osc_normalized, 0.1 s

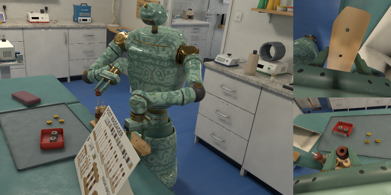R 463 -98 914, 82 -6 -57, -5 -100 2, 31. L 590 261 790, 0 0 -100, 93 -36 0, 68. Base. Camera 1511 901 1463, -78 -51 -37, -57 82 8

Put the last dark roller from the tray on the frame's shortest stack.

[0.002, 0.000, -0.023, 0.000, 0.000, 0.000, 0.52, 0.000, 0.000, 0.000, 0.000, 0.000, 0.000, -0.15, 0.000, 0.000, 0.000]
